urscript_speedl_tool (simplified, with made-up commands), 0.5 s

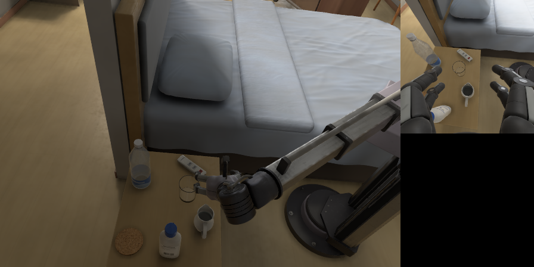R 125 745 496, -7 70 71, 99 0 10, 94, tips 18 -55 147, 18 55 147, -18 55 147, -18 -55 147. Camera 1647, 8 74 67, 99 -10 0

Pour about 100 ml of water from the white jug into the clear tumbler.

speedl(in_tool([-0.072, 0.000, 0.070, 0.00, 0.00, 0.00]), a=5)
rq_move(66)
set_thumb([0.000, 0.000, 0.000])
set_index([0.000, 0.000, 0.000])
set_middle([0.000, 0.000, 0.000])
set_ring([0.000, 0.000, 0.000])
